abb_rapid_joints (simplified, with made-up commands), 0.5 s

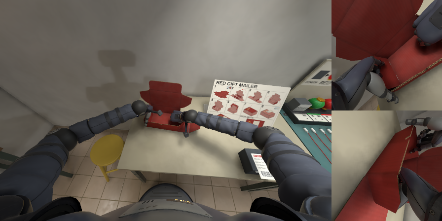R joints 54 31 -85 85 37 -38 -16, 584 -85 782, 46 -25 -85, 27 95 -13, 0, tips 17 34 107, 20 47 104, 7 45 63, -10 45 57, -22 42 50. L joints 51 32 -71 95 30 -71 50, 564 116 843, -5 11 -99, -98 20 7, 72, tips 15 11 123, 16 -107 123, 6 -44 74, -10 -40 67, -21 -39 60. Torso joints 735. Base. Head 0 50. Camera 122 0 1443, 64 0 -76, 0 -100 0
T_ROB_R: MoveAbsJ [53.5,30.8,-84.7,84.8,37.2,-38.0,-16.4], v10, fine, tool0;
T_ROB_R: g_MoveTo 0.0;
T_ROB_R: Set_thumb [16.6,33.6,107.1];
T_ROB_R: Set_index [20.2,47.4,104.2];
T_ROB_R: Set_middle [6.5,45.4,62.8];
T_ROB_R: Set_ring [-10.1,44.7,57.1];
T_ROB_R: Set_little [-21.8,42.3,50.4];
T_ROB_L: MoveAbsJ [51.3,31.9,-71.4,95.2,29.5,-71.1,49.8], v10, fine, tool0;
T_ROB_L: g_MoveTo 71.6;
T_ROB_L: Set_thumb [14.9,11.1,123.2];
T_ROB_L: Set_index [15.5,-107.1,123.1];
T_ROB_L: Set_middle [5.9,-44.1,73.7];
T_ROB_L: Set_ring [-10.1,-39.8,66.7];
T_ROB_L: Set_little [-21.3,-38.8,59.9];
Set_torso [735.4];
Set_base [0.0,0.0,0.0];
Set_head [0.1,50.1];

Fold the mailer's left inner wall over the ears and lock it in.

T_ROB_R: MoveAbsJ [52.4,30.3,-85.1,82.4,37.4,-35.8,-16.8], v30, fine, tool0;
T_ROB_R: Set_thumb [20.4,57.6,91.4];
T_ROB_R: Set_index [23.3,34.2,95.4];
T_ROB_R: Set_middle [6.5,44.5,62.4];
T_ROB_R: Set_ring [-10.0,42.8,56.0];
T_ROB_R: Set_little [-21.4,41.8,50.8];
T_ROB_L: MoveAbsJ [56.2,30.1,-69.7,86.9,46.2,-73.2,34.9], v80, fine, tool0;
T_ROB_L: g_MoveTo 69.1;
T_ROB_L: Set_thumb [14.8,9.8,124.1];
T_ROB_L: Set_index [12.4,-107.0,122.1];
T_ROB_L: Set_middle [5.9,-44.1,74.7];
T_ROB_L: Set_ring [-10.1,-39.8,67.2];
T_ROB_L: Set_little [-21.0,-38.8,59.9];
Set_torso [734.4];
Set_head [0.2,50.0];
